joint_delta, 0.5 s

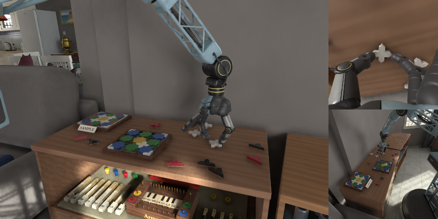R joints 46 63 -12 76 17 42 -114, 539 -641 36, 1 0 -100, 64 77 0, 40, tips 0 -33 176, 30 125 157, 0 30 178, -30 124 157. Torso joints 511. Base. Camera -278 -477 422, 95 4 -31, 3 -100 -4

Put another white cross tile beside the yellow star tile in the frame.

R501500501501500498499480t500511498i500494505m500485497r500495504 B500500500
